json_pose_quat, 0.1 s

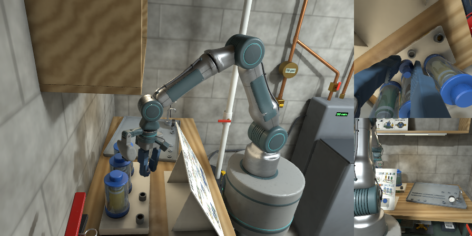R 416 392 159, 2 10 -100, 34 94 10, 26. Base. Camera 51 1014 720, 34 -84 -42, -91 -40 7
{"arm": {"position": [0.416, 0.392, 0.159], "rotation": [0.002, 0.172, 0.984, 0.049], "gripper": 0.026}, "base": [0.000, 0.000, 0.000]}

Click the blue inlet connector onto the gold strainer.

{"arm": {"position": [0.398, 0.446, 0.134], "rotation": [0.003, 0.163, 0.985, 0.061], "gripper": 0.018}}
